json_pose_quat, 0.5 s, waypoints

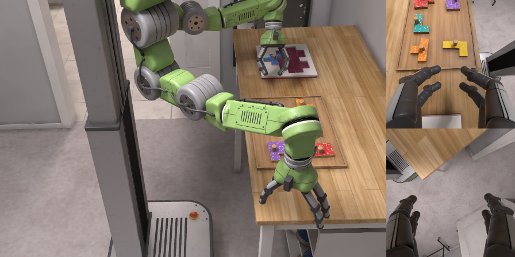R 426 -541 1068, 4 0 -100, 83 -56 3, 126, tips 18 -74 147, 18 74 147, -18 74 147, -18 -74 147. L 466 173 998, -2 -55 -83, -100 5 -1, 37, tips 18 27 147, 18 -27 147, -18 -27 146, -18 26 146. Base. Camera 231 -1286 1923, -4 78 -63, 100 1 -4
{"right": {"position": [0.426, -0.541, 1.068], "rotation": [0.008, 0.882, 0.471, 0.019], "gripper": 0.126, "thumb": [0.018, -0.074, 0.147], "index": [0.018, 0.074, 0.147], "middle": [-0.018, 0.074, 0.147], "ring": [-0.018, -0.074, 0.147]}, "left": {"position": [0.466, 0.173, 0.998], "rotation": [0.207, 0.660, -0.693, 0.202], "gripper": 0.037, "thumb": [0.018, 0.027, 0.147], "index": [0.018, -0.027, 0.147], "middle": [-0.018, -0.027, 0.146], "ring": [-0.018, 0.026, 0.146]}, "base": [0.000, 0.000, 0.000]}

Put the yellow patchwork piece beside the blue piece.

{"left": {"position": [0.442, 0.067, 0.995], "rotation": [0.258, 0.433, -0.853, 0.133], "thumb": [0.018, 0.026, 0.147], "ring": [-0.018, 0.027, 0.146]}}
